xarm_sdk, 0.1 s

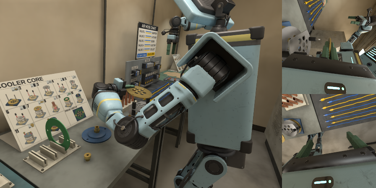R 339 -369 405, 0 0 -100, 0 -100 0, 110. L 410 47 219, -31 -95 -5, -19 1 98, 3. Base. Camera -27 836 493, 41 -85 -32, -89 -46 9
right.set_servo_cartesian([339.5, -368.5, 405.4, 179.9, -0.1, -0.1])
right.set_gripper_position(850)
left.set_servo_cartesian([409.8, 47.4, 219.3, 93.1, -10.5, -18.8])
left.set_gripper_position(27)
base.move(0.0, 0.0, 0.0)

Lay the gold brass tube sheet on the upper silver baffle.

right.set_servo_cartesian([339.2, -368.7, 405.4, 179.9, -0.1, -0.1])
left.set_servo_cartesian([411.3, 12.0, 207.2, 91.2, -4.2, -25.1])
left.set_gripper_position(0)
base.move(0.1, 0.0, 0.0)
